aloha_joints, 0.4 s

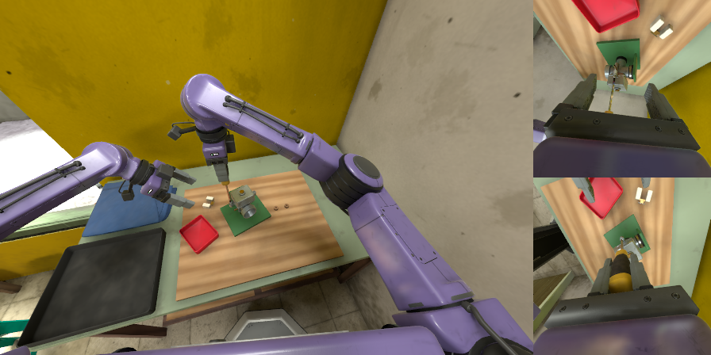R joints 93 -6 112 65 -39 -144 -150, 489 95 276, 0 0 -100, 99 11 0, 30. L joints 107 73 74 110 -33 -73 -34, 487 213 198, 9 -64 -76, 99 15 0, 85. Torso joints 686. Base. Camera 129 -5 641, 67 -5 -74, -7 -100 0
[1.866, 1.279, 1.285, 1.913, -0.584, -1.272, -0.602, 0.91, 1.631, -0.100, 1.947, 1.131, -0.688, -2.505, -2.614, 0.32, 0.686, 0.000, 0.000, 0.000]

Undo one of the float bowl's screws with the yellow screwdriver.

[1.868, 1.280, 1.285, 1.915, -0.584, -1.272, -0.600, 0.91, 1.723, -0.074, 1.835, 1.128, -0.648, -2.371, -2.280, 0.00, 0.686, 0.000, 0.000, 0.000]
